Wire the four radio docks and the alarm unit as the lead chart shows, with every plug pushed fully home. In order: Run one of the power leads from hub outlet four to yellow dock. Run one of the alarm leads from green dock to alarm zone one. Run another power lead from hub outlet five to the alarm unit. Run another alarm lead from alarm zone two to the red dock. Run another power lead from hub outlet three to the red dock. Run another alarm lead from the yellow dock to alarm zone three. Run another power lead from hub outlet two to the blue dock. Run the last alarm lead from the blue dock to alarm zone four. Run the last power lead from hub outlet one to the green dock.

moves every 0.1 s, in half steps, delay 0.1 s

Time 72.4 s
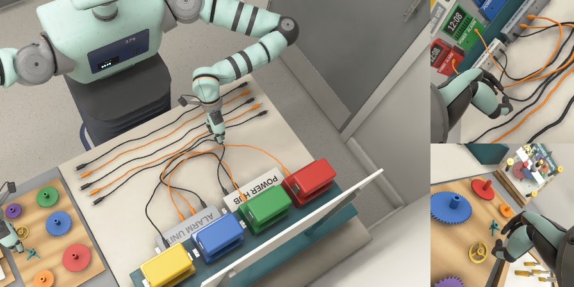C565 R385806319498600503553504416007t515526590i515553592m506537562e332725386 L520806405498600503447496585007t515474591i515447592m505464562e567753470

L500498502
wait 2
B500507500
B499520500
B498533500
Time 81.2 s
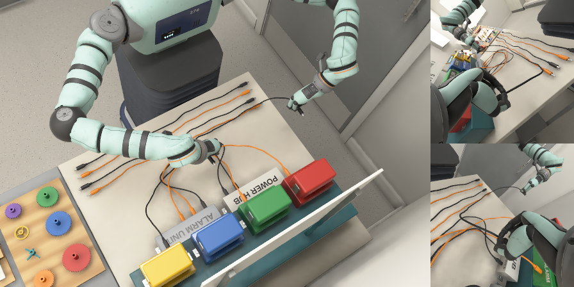C565 R514784378500600500585500552000t514532591i516544592m506538553e424743380 L581784422500600500585500553000t514468590i516456592m506462552e612748503

R526498514503502504500 L486498474502496502500
R559502525505504507500 L475500441505492503500
R581506528506506509500 L467502420507490505500
R588514529506506509500e597500501 L465504408507490505500
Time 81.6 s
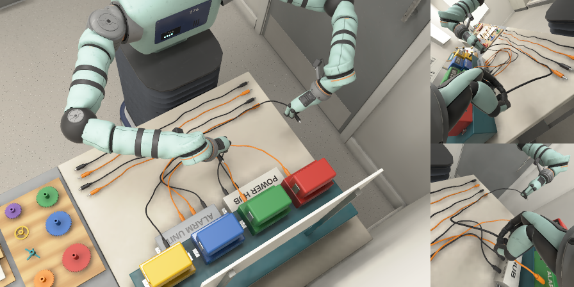C565 R525785382495600503586502550000t514532590i516544592m506538553e436743379 L577785411497600504582500557000t514468590i516456592m506462552e610750492

R574542521505506507500e582516505 L473504407507490505500
R550570508 L486506413505490503500
R528584498500502500500 L502510425
R512586488 L517510441
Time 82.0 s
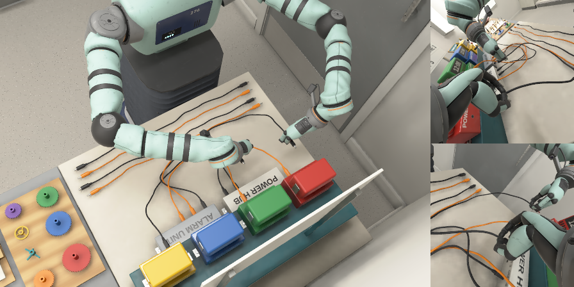C565 R537799384491599507587505548000t514532590i516544592m506538553e450750380 L574787392494599508579500561000t514468590i516456592m506462552e600751473

R508578485 L521508456498498500500
R510564484 L519506469
R512544484 L513502480
R512526484 L508498487
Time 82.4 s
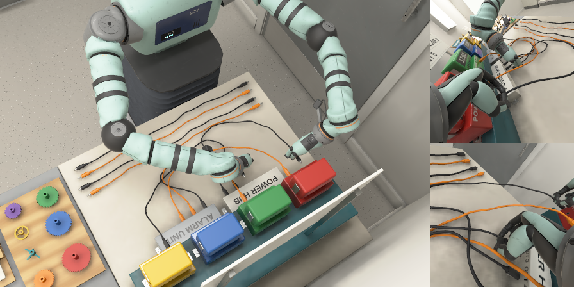C565 R540814379492599507588504548000t514532590i516544592m506538553e454759382 L578789383493599508578501562000t514468590i516456592m506462552e594752465

R508512487 L507496491
R506500487 L503496493
R505496491 L503496495
R505496493 L501498496
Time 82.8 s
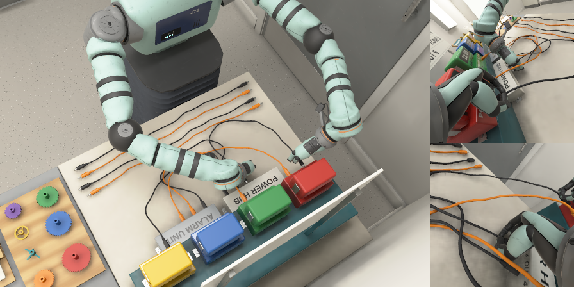C565 R542815377492599506588504548000t514532590i516544592m506538553e457760383 L580789382493599508578501562000t514468590i516456592m506462552e592751463

R503496493 L502498498
R503498495 L502496498
R503496495 L502496498
R503496493
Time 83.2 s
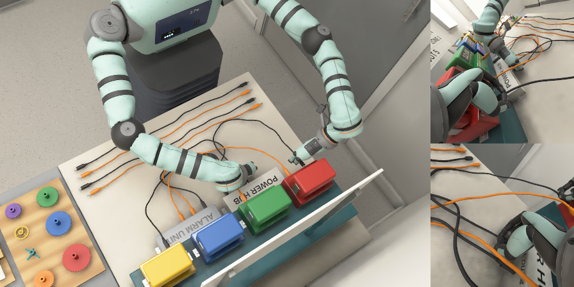C565 R542815376492599506588504548000t515532591i516544592m506538553e459761383 L580789381493600507578501562000t515468590i516456592m506462552e591751461

R501496494
hold
hold
R503492493495500497500 L501496496497500496500
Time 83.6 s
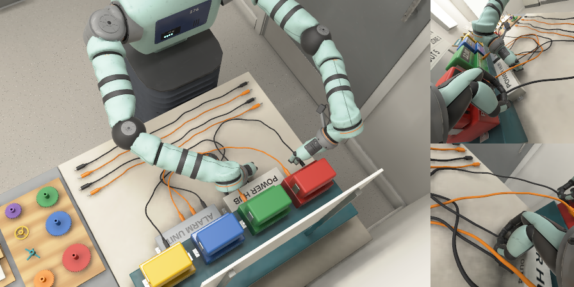C565 R542815376492599506588504548000t515532591i516544592m506538553e459761384 L580789381493600507578501562000t514468590i516456592m506462552e591751461

R505490491493500495500 L505496493493500493500
R506488487491500495500 L507494491491500493500
R507490483491500495500 L510494488493500493500
R509492480493500495500 L512496486493500495500
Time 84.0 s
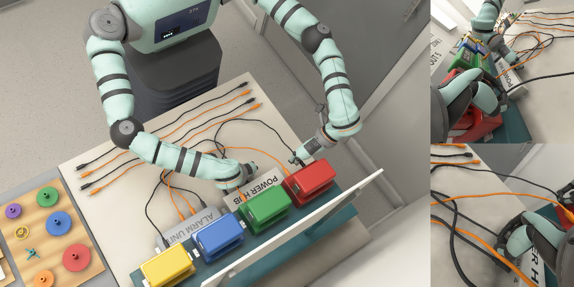C565 R543814374495600499588505548000t515532590i516544593m506538553e458760383 L580788380498600502579500562000t515468590i516456592m506462552e591751462

R511496482495500497500e510492502 L512500484495498497500
L510500488
L509498491
R502498490 L505498495500500500500
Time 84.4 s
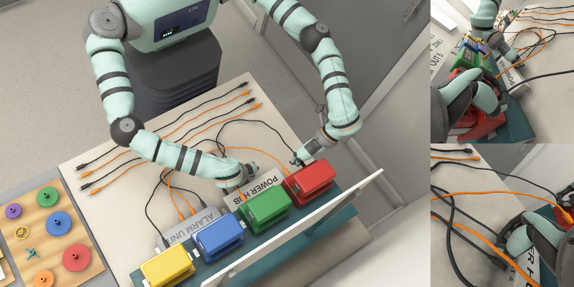C565 R544814374497600497587504549000t516532590i516544593m506538553e459759383 L581788379500600500578500562000t516468590i516456593m506462552e591751461

R499498494 L502498500
hold
R499496496
hold
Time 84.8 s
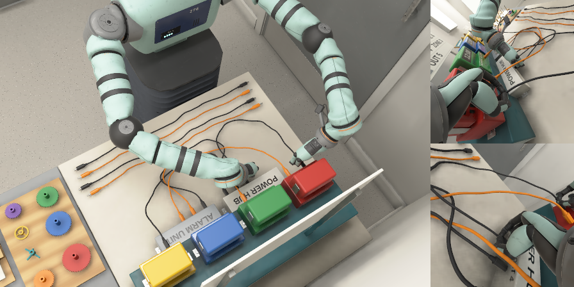C565 R544814374497600497587504548000t516532590i516544593m506538553e458759383 L581789379500600500579500562000t516468590i516456593m506462552e592751463

hold
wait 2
R499496496t502520486i505481483 L498496500t502480486i504519484m500500501
R498498500t500510493i502491492m500499503 L496496501t501490493i502509492m500501504
Rt499498499i500504498m500500505 Lt499502499i499496498m500501508
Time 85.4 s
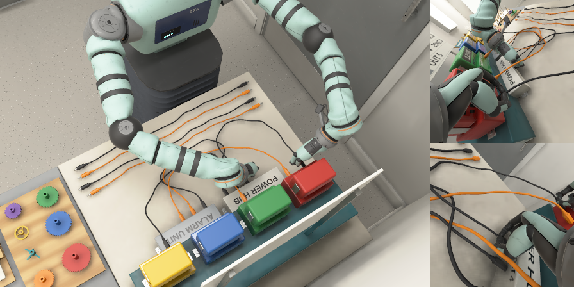C565 R544814374497600497587504548000t516532590i516544593m506538553e457759383 L581789379500600500578500562000t515468590i516456593m506463553e593751463

Rt499494500i499509499m500498507 L496496503t499506500i499491499m500500507
Rt498493501i498510500m499499506 Lt499506501i499490500m499500506
R497492505 L497494505t499506501i499493501
R492468513500502500500t499498500i499502500m500501502 L489474520500498500500t500502500i500498500m500500502e515484516
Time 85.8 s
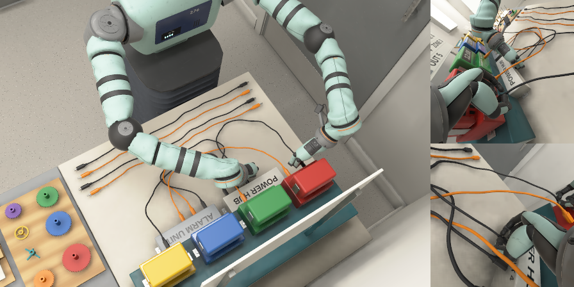C565 R544814373497600497588504548006t515526590i515553591m505536561e457758382 L581789379500600500578500562006t514473591i515447592m505464561e593751464

R485440523500506500500i500499500 L476458538500494500500
R474422542500514500500 L458464567500490500500i500501500
R460418555500522500500 L444484592500486500500
R438434546502532500500 L441494604500480502500
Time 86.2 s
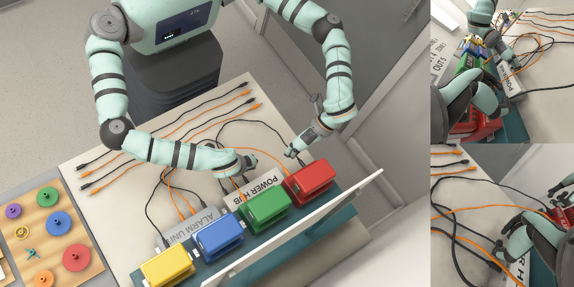C565 R539799381497600497592504539007t514525590i515553592m506537562e447748380 L573783392501600499573500568007t515475590i515447592m505463562e604747478

R421456529502540500500 L452500607502474502500
R410480508502546500500 L485512599502464502500
R406496494502548500500 L518520590503456504500
R407504490502548502500e411470516 L536522586505452503500
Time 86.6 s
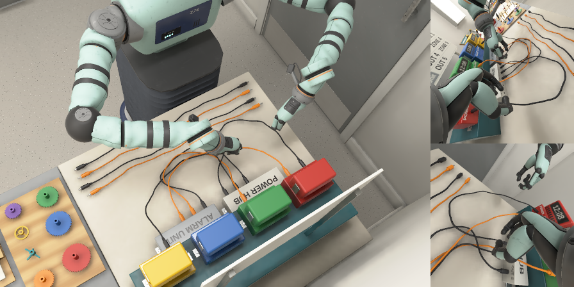C565 R523794385497600498599503511007t514525590i515553592m506537562e426738380 L569785411501600499557500582007t515475590i515447592m505463562e612743500

R407504488502550502500 L541522583504450501500
R407504488502550502500 L541524581504450501500
R405504491500548502500 L541524581502450502500
R405504489500548502500 L541522581502450500500
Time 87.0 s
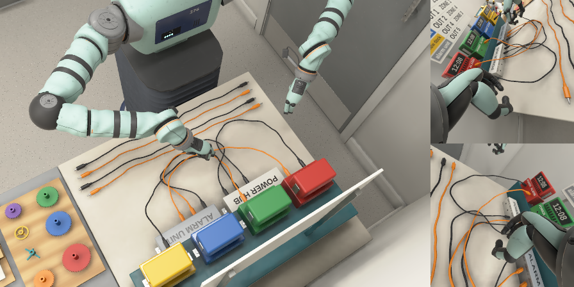C565 R503795382497600500596503474007t514525590i515553592m506537562e407733387 L578790429499600501522499598007t515475590i515447592m505463562e613738521

R407506488500550500500 L541522579504450499500
R411508486500550502500 L542522576504450499500
R416512483500546502500 L543524570502450500500
R430522479500542502500 L542530558502454500500
